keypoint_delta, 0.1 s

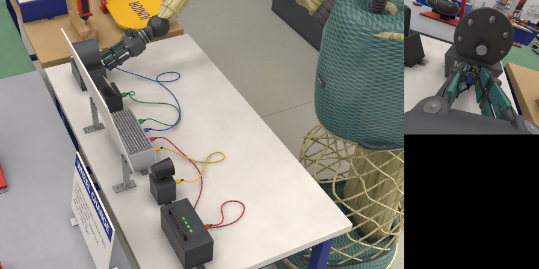R -335 1249 1806, -81 42 -40, -44 0 90, 29. Camera 1313, 1 67 74, 100 -2 0

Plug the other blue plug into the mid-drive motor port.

R502498501
